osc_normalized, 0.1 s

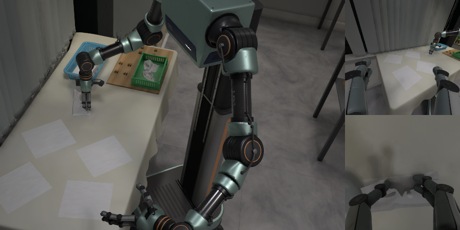R 364 -375 767, 0 0 -100, 35 94 0, 46, tips 0 -33 146, 12 30 146, -12 31 146. L 490 381 1027, 38 -89 -23, -92 -40 1, 126, tips 0 75 145, 12 -74 147, -12 -74 147. Base. Camera 774 1018 2064, -40 -61 -68, -88 46 11

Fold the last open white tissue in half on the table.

[0.000, -0.008, 0.000, 0.000, 0.000, 0.000, 0.09, 0.000, 0.000, 0.000, 0.000, 0.010, 0.000, 0.000, 0.009, 0.000, 0.000, 0.000, 0.000, 0.000, 0.000, 0.000, -1.00, 0.000, 0.000, 0.000, 0.000, 0.000, 0.000, 0.000, 0.000, 0.000, 0.000, 0.000, 0.000]
